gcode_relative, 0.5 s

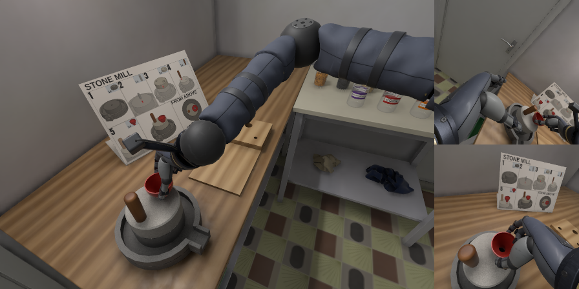R 634 -215 149, 36 20 -91, 49 -87 0, 42, tips 15 7 124, 15 84 125, 6 44 69, -10 41 61, -21 40 56. L 577 99 268, 28 -91 -30, -95 -31 9, 96, tips 15 12 123, 21 -106 124, 4 -106 125, -13 -107 122, -28 -104 102. Base. Camera 422 88 545, 16 -74 -65, -98 -17 -5

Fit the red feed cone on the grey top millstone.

T1 G91 G1 X0.1 Y0.0 Z1.5 A0.0 B0.0 C0.0 S49.0
T1 M100 (thumb) 0.2 -8.8 -0.1
T1 M100 (index) -0.1 9.3 0.0
